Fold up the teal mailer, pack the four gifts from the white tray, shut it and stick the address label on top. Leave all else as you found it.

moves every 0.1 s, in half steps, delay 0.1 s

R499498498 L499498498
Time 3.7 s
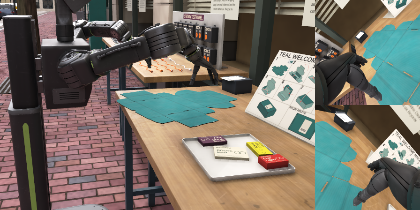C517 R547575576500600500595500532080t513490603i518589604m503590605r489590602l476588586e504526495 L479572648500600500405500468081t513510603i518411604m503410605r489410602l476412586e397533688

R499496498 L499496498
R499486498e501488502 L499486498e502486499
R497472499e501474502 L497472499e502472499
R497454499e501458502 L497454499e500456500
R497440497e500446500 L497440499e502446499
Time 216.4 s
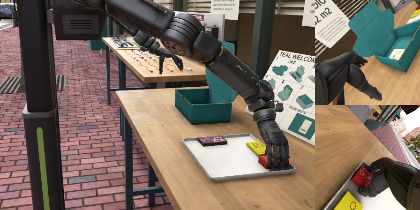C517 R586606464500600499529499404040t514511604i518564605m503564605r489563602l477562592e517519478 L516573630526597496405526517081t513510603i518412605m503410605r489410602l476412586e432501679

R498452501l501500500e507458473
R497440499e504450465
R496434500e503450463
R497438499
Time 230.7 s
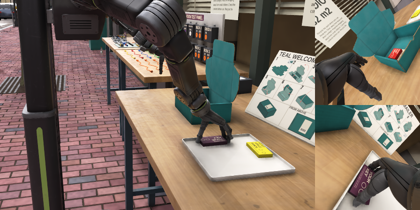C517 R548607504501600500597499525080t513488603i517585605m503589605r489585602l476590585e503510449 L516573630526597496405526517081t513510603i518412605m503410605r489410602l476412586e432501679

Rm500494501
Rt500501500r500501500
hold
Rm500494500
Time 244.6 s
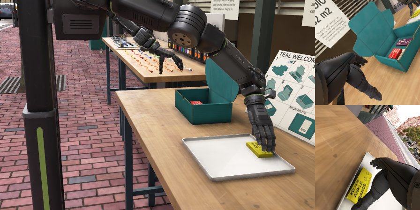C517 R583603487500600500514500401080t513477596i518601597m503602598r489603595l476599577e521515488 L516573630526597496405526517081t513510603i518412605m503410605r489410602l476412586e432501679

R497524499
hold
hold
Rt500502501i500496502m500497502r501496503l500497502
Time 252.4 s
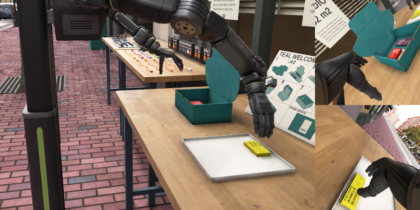C517 R583592487500600500514500401044t513509605i517568605m504564606r490570602l478570593e522506483 L516573630526597496405526517081t513510603i518412605m503410605r489410602l476412586e432501679

Rt500504500i500495500m500494500r500495500l499502498
Rt500504500i500495500m500494500r500495500
Rt500504500i500495500m500494500r500495500
Rt500505500i500495500m500494500r500495500l499498499
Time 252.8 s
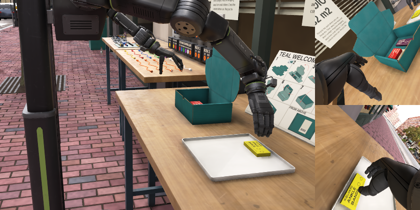C517 R583592487500600500514500401033t513514605i517562605m504556606r490563602l477569592e522506483 L516573630526597496405526517081t513510603i518412605m503410605r489410602l476412586e432501679

Rt500505500i500495500m500494500r500495500l500495500
R495496504500496500500t500505500i500495500m500494500r500495500l500494500
R489494514500490500500t500505500i500495500m500494500r500495500l500494500
R488494517500488500500t500505500i500495500m500494500r500495500l500494500
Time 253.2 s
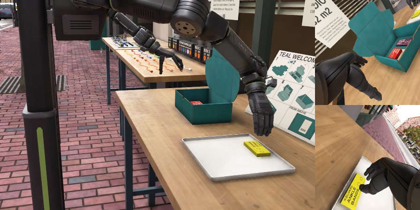C517 R583592487500600500514500401020t513519605i517556605m504549606r490557602l477565592e522506483 L516573630526597496405526517081t513510603i518412605m503410605r489410602l476412586e432501679

R490494511t500505500i500495500m500494500r500495500l500494500
Rt500505500i500494500r500495500l500495500
Rt500506500i500494500m500498499r500495500l500495500
Rt500506500i500494500r500495500l500495500
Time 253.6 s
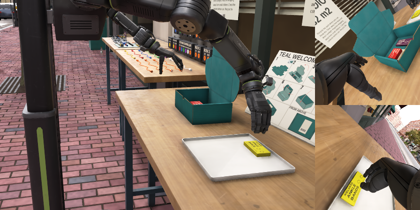C517 R582591489500600500519500402008t513525605i517550606m504542606r490551602l477558592e522505481 L516573630526597496405526517081t513510603i518412605m503410605r489410602l476412586e432501679

Rt500506500i500494500r500495500l500495500
Rt500506499r500495500l500495500
Rt500506499r500495500l500495500
Rt500503499i500497499r500497500l500493500
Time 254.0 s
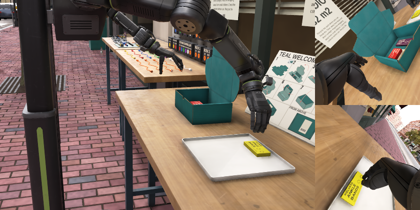C517 R582591489500600500519500402000t513532605i517543606m504541605r490545602l477552592e522505481 L516573630526597496405526517081t513510603i518412605m503410605r489410602l476412586e432501679

Rt500506498i500495498m500498499l500493500
Rt501508497i500494498
Rt500504499i500497499m500499500
hold
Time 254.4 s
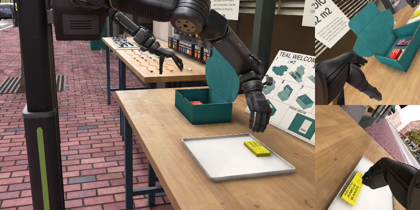C517 R582591489500600500519500402000t513534604i518542605m503541605r490542602l477544592e522505481 L516573630526597496405526517081t513510603i518412605m503410605r489410602l476412586e432501679

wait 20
Ri500499499
hold
hold
hold
hold
hold
hold
hold
hold
hold
hold
Rt500504499
Rt500504499
Rt500504498
hold
hold
R497508499
R495518498
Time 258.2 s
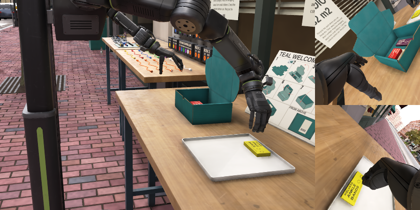C517 R582591489500600500519500402000t512533604i518541605m503541605r490542602l477544592e522505481 L516573630526597496405526517081t513510603i518412605m503410605r489410602l476412586e432501679

R493534499
R491544500
R490548498i500501500
R493542499
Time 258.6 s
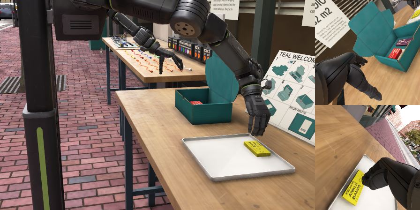C517 R581596489500600500519500402000t512533604i518541605m503541605r490542602l477544592e522508483 L516573630526597496405526517081t513510603i518412605m503410605r489410602l476412586e432501679

R495536498t500504499
R496528500
R497518497
hold
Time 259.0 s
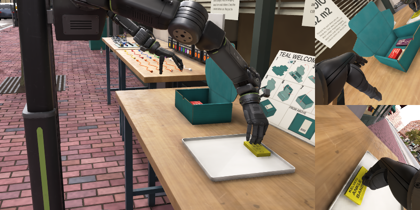C517 R581602489500600500519500402000t512533604i518541605m503541605r490542602l477544592e521513485 L516573630526597496405526517081t513510603i518412605m503410605r489410602l476412586e432501679

hold
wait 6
R496500500
R490502498
R482502495
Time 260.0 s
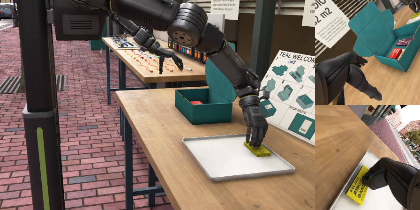C517 R581603489500600500519500402000t512533604i518541605m503541605r490542602l477544592e521514486 L516573630526597496405526517081t513510603i518412605m503410605r489410602l476412586e432501679

R475502494
R473502493
R472502491
R474502492t501506498i500499499m500499499
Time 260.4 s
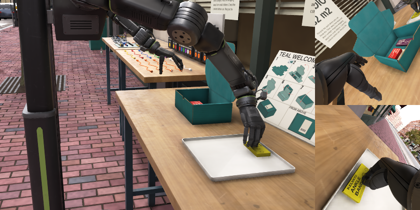C517 R578604488500600500519500402000t512533604i518541605m503541605r490542602l477544592e521513483 L516573630526597495405526517081t513510603i518412605m503410605r489410602l476412586e432501679

Rt501511496i500496498m500498499
Rt501512496
Ri499495498m500498499
R495502498
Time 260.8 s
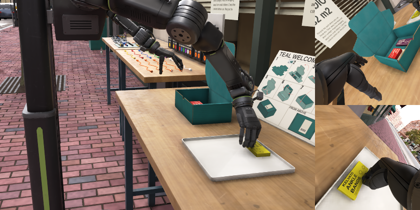C517 R575604488500600500519500402000t512535604i518540605m503540605r490542602l477544592e520512480 L516573630526597495405526517081t513510603i518412605m503410605r489410602l476412586e432501679

hold
Rt502511496
hold
Rt502510496
Rt501502499i501500500m501500500
R499494498
R499486498
R499478498500494500500t501500500i500502501m500502501r500502500l499502501
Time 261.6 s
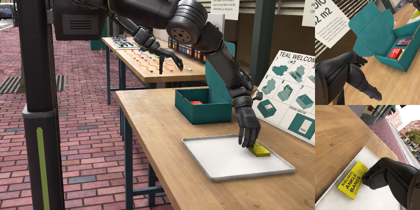C517 R575604487500600500519500402000t512535604i518541605m504541605r490542602l477544592e520511480 L516573630526597495405526517081t513510603i518412605m503410605r489410602l476412586e432501679

R497478499500484500500t500488501i501515503m499515502r499512502l497511502
R497482499500472500500t500473501i501531502m499529501r499528501l498525502
R497488499500462500500t500468500i501534500m500531500r500529500l501532498
R497490499500456500500i499525498l502521497
